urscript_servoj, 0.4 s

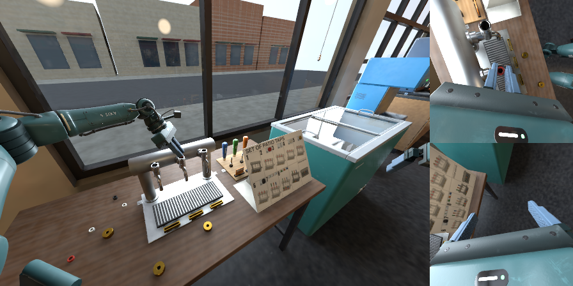R joints 109 74 -92 109 -105 86 54, 498 -404 360, 49 -18 -85, -34 -94 1, 110. L joints 105 57 -108 80 -56 69 -59, 545 287 278, 14 -48 -87, -97 -25 -1, 17. Torso joints 414. Base. Head 15 30. Camera 116 24 606, 83 23 -51, 26 -96 0
servoj([1.9097, 1.2892, -1.6114, 1.8991, -1.8382, 1.4925, 0.9383]) # right
rq_move(0) # right
servoj([1.8406, 0.9929, -1.8817, 1.3976, -0.9806, 1.2119, -1.0320]) # left
rq_move(216) # left
set_torso([0.414])
set_base([0.000, 0.000, 0.0000])
set_head([0.2670, 0.5307])

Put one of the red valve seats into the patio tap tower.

servoj([1.8341, 0.9885, -1.8818, 1.3936, -0.9814, 1.2063, -1.0345]) # left
rq_move(255) # left
